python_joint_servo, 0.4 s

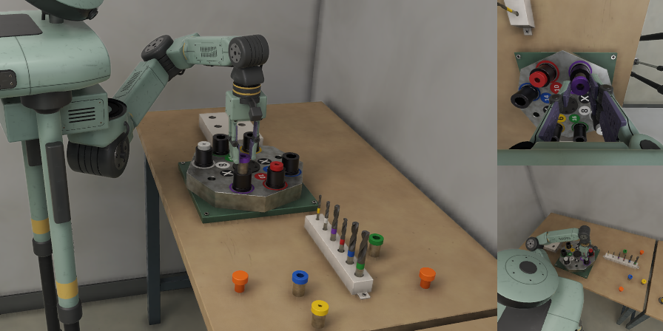R joints -48 108 59 123 58 104 17, 542 -107 157, 1 0 -100, -98 19 -1, 30. Torso joints 608. Base. Camera -100 -1281 787, 44 78 -44, 88 -46 5
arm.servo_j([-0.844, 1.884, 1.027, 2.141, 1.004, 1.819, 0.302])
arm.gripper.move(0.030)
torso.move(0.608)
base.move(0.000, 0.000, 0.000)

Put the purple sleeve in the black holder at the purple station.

arm.servo_j([-0.851, 1.847, 1.078, 2.194, 1.053, 1.781, 0.291])
arm.gripper.move(0.000)
